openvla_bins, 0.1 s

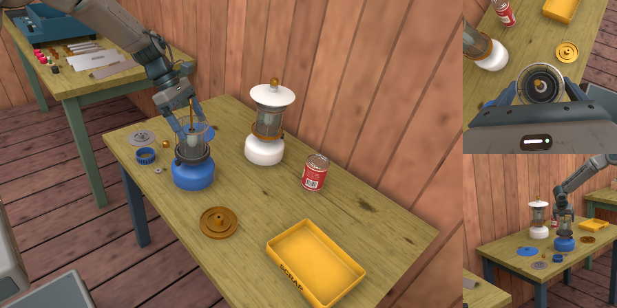R -107 -77 831, 44 82 37, -41 55 -73, 94. Base. Camera 661, 5 -77 -63

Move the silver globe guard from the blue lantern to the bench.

129 118 120 128 128 128 209 128 128 128
